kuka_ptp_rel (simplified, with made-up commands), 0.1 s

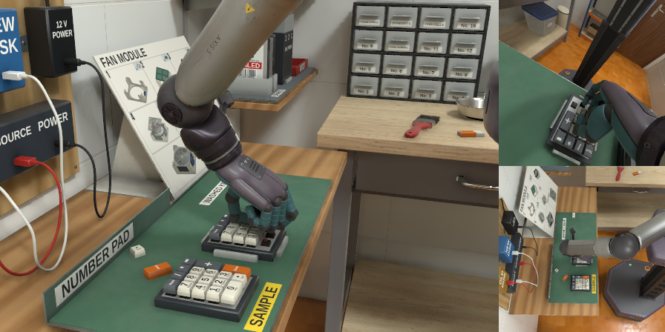R joints -48 78 -40 81 -143 -71 -12, 449 111 32, 13 -18 -97, -96 -25 -9, 11, tips 17 29 106, 17 66 107, 6 43 74, -10 40 66, -21 39 59. Torso joints 861. Base. Camera 106 791 398, 44 -83 -33, -88 -47 1

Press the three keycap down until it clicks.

PTP_REL {A1 -0.06, A2 -0.50, A3 -0.23, A4 0.26, A5 -0.20, A6 -0.28, A7 -0.12}
GRIP(10.2)
